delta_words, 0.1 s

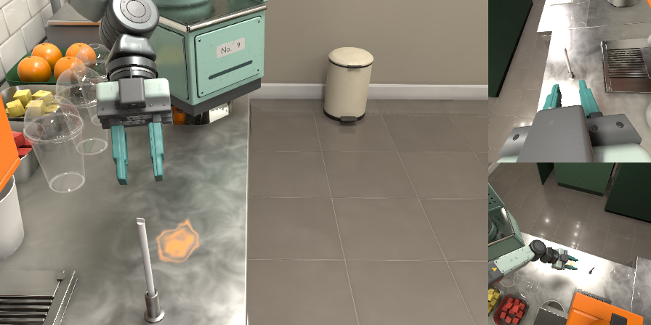R -136 375 536, 13 63 -76, -99 0 -17, 35. Camera 534, 0 56 83, 100 0 0

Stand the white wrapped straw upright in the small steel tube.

done
